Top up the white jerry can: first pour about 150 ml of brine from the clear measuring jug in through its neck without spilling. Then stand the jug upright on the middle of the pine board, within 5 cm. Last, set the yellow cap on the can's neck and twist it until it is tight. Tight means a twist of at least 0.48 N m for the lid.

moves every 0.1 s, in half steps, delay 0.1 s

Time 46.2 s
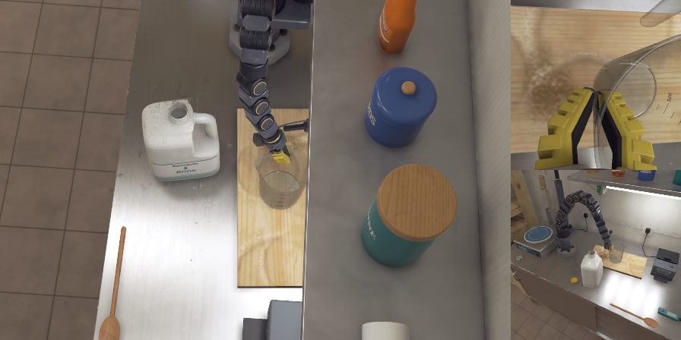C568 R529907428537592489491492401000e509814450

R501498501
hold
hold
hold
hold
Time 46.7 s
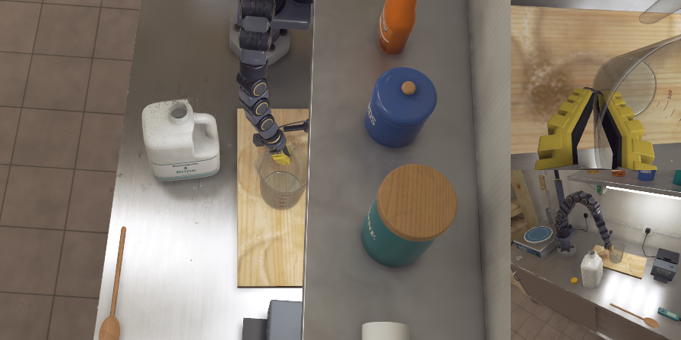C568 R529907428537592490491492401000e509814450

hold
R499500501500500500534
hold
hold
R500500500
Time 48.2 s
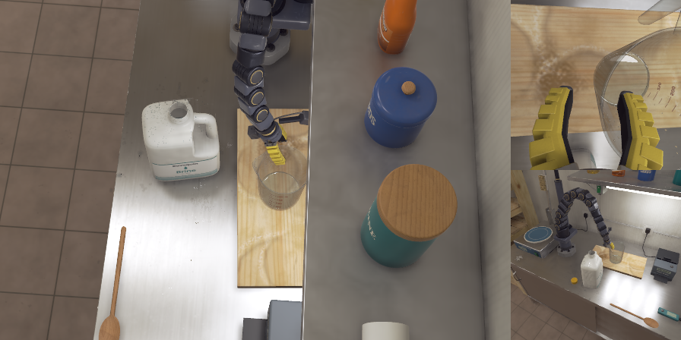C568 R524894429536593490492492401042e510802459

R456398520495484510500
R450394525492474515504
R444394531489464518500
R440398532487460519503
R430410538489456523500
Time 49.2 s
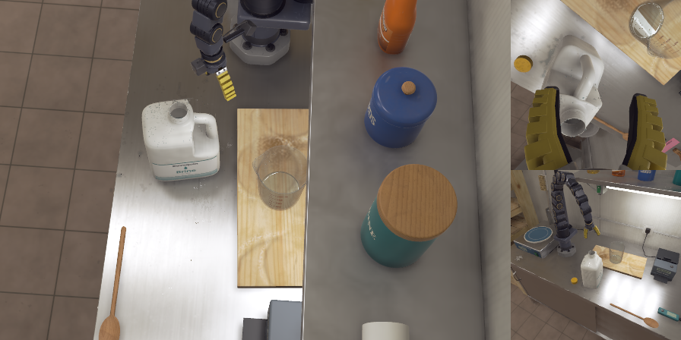C568 R485852450509599489562486423061e502776491

R392518558497448527500
R399532557497450524500
R413558547500456518500
R433584536503462513500
R460604522505472506500
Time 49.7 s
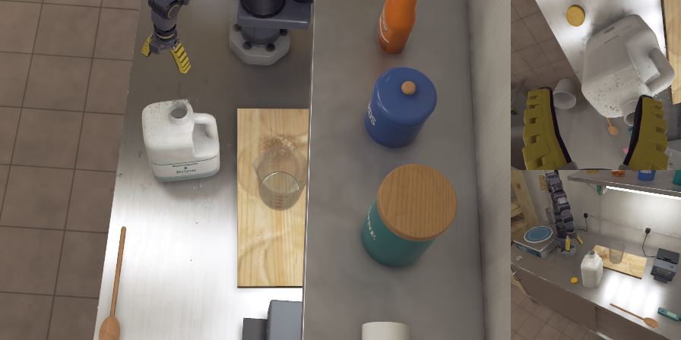C568 R458862465493599488591501458066e485782499

R480614510507482499500
R488618505510488496500
R493618504510490496500
R494618505507488496500
R494614505507488496500
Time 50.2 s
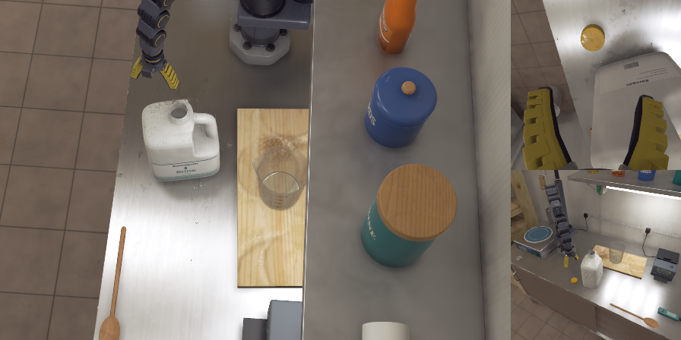C568 R453893467497600494596502473066e468802486

R494602502507490496500
R494586502506492498500
R497560503504494499500
R499536501
R499516501501500499500
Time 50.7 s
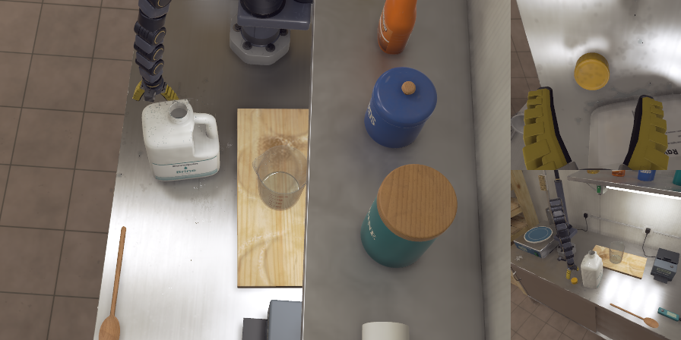C568 R452916468499600499598501482066e459819477

R499504501
hold
hold
R499512499
R497526497
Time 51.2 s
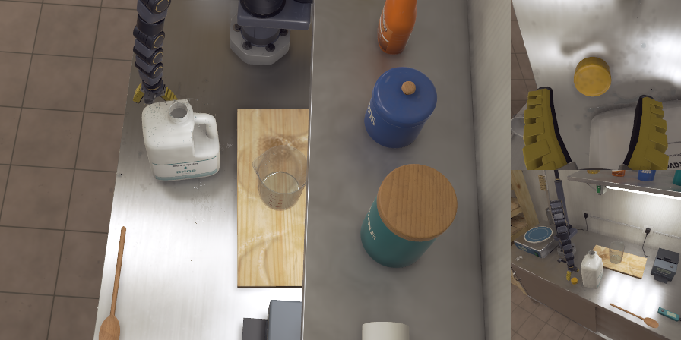C568 R452917468500600500598500481066e458820476

R493542495
R492554494500500500497
R495548494
R499532496
R501518499
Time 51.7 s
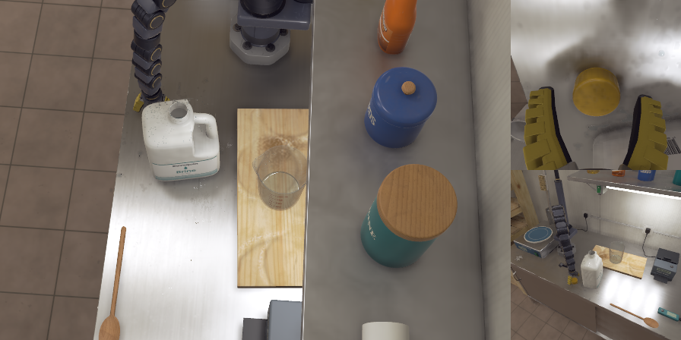C568 R450929467500600500598500481064e455831472

hold
hold
R500498500500500500460
R500500500500500500460
R500500500500500500460
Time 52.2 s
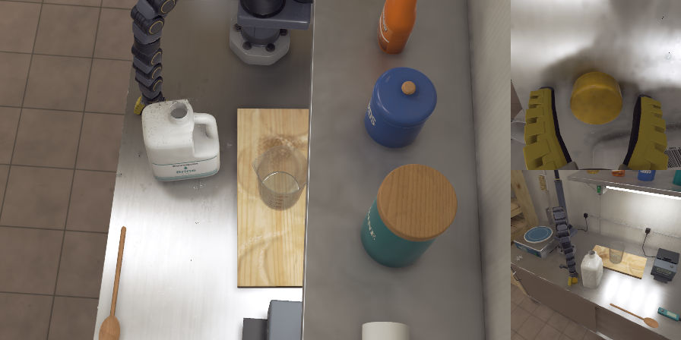C568 R450930467500600500598500481059e455832472

R500500500500500500460
R500500500500500500490
R500500500500500500490
R500500500500500500490
hold
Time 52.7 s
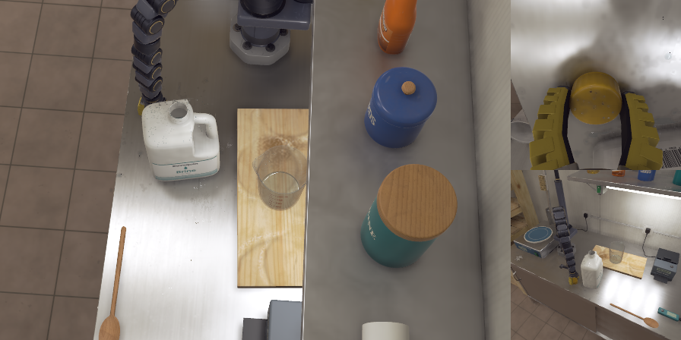C568 R450930467500600500598500481044e455832472

hold
hold
hold
R500486500
R501468501500498500500
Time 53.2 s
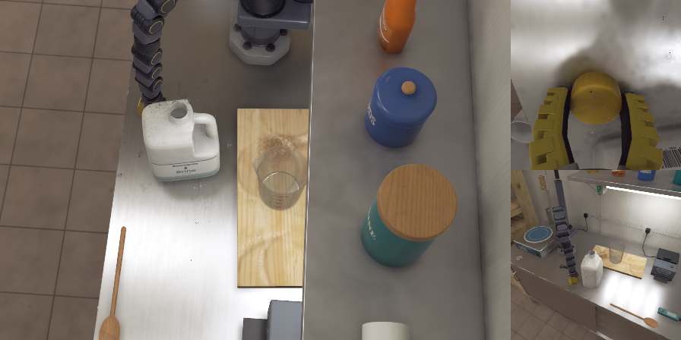C568 R450930467500600500598500481044e455830472

R500442503500494500500
R499418501500490500500
R496394501500476500500
R497382505500460500500
R497376505500446500500
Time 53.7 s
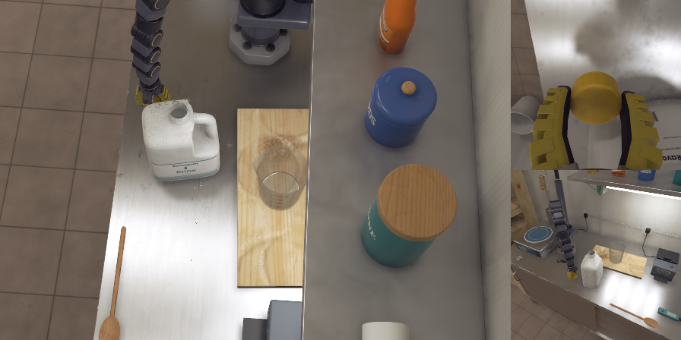C568 R450909467500600500600500495044e461809482

R500374500500436500500
R503374495500426500500e538420555
R505376490501418499500e534432550
R509380489503412500500
R509384486501412501500
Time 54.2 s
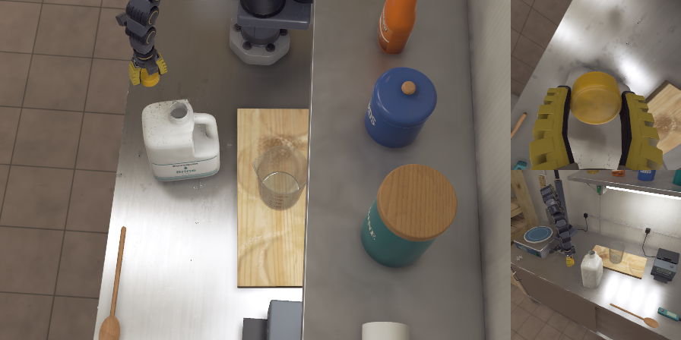C568 R451874467500600500581501558044e470789498

R514396480501412499500
R519414470501414499500
R528436459500414500500
R537458448500412500500
R544480438501412499500
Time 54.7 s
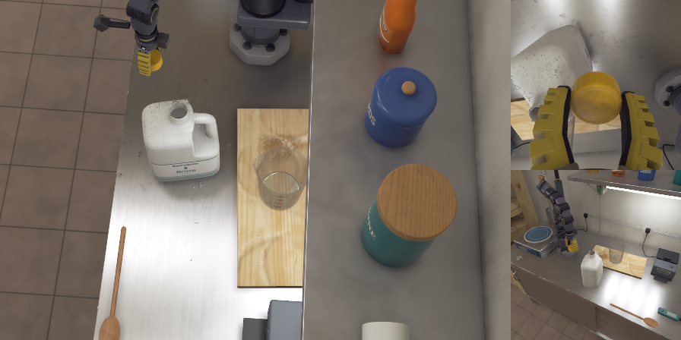C568 R457851459499600500512501599044e475782499

R550498429500414500500
R551506428500420500500
R545506436500428500500
R534504454500446500500
R522504470500466500500
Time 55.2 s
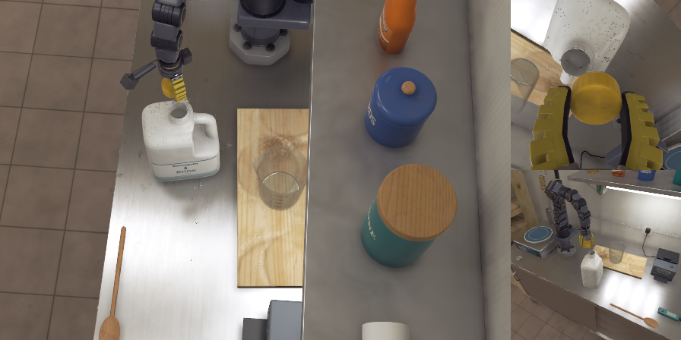C568 R469850441500600500442500582044e480784485

R509502486
R502500496500496500500
hold
hold
R497512500
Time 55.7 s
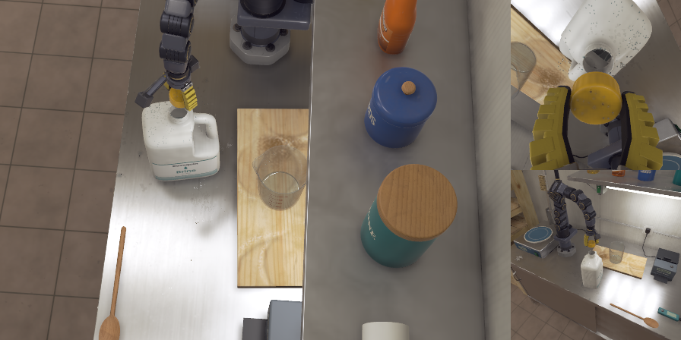C568 R471850438500600500434499575044e481785483

R493526498
R492540497
R490548495
R495544497
R499532501
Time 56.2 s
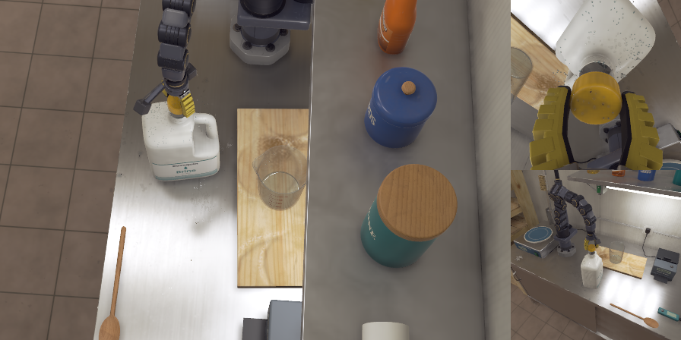C568 R469860437500600500434499575044e478790480

R500516500
hold
hold
R500500500
R500504500
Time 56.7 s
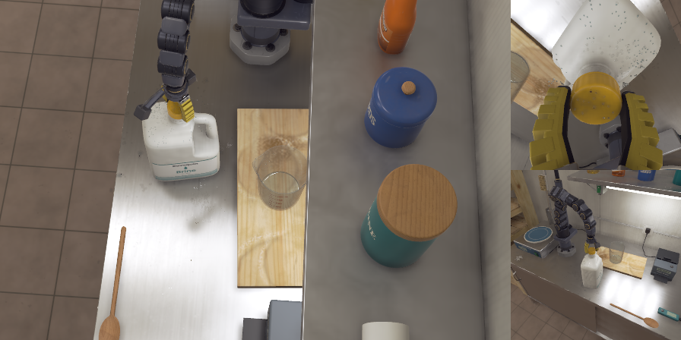C568 R469863438500600500434499575044e478791480

R500510500
R500512500
R500510500
R499510501
R500512500
